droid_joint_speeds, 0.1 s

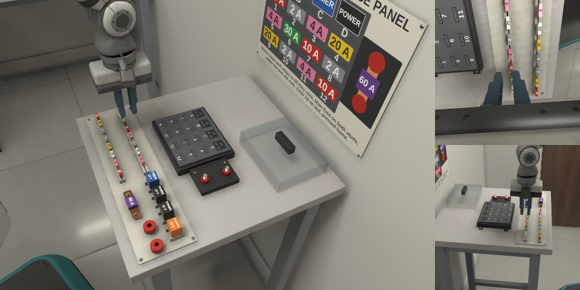R joints 6 23 126 0 31 102, 470 -46 80, 0 0 -100, -95 32 0, 14. Torso joints 485. Camera 153 -598 626, 51 46 -73, 70 -71 5

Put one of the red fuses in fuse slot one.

[0.00, 0.16, 0.08, 0.00, -0.23, 0.00, 0.87, 0.000]
